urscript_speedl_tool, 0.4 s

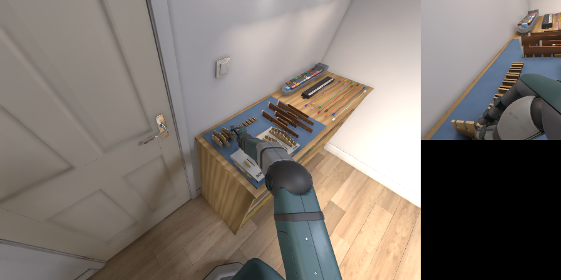R 120 687 668, -59 61 52, 71 8 70, 1, tips 15 36 125, 21 52 126, 4 53 126. Base. Head 52 49. Camera 1562, 0 75 66, 100 0 0

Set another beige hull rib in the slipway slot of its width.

speedl(in_tool([0.011, -0.002, -0.008, 0.00, 0.00, 0.00]), a=5)
rq_move(255)
set_thumb([0.001, 0.007, -0.002])
set_index([0.000, 0.000, 0.001])
set_middle([0.000, 0.000, 0.000])
set_base([0.000, 0.000, 0.000])
set_head([0.00, 0.00])
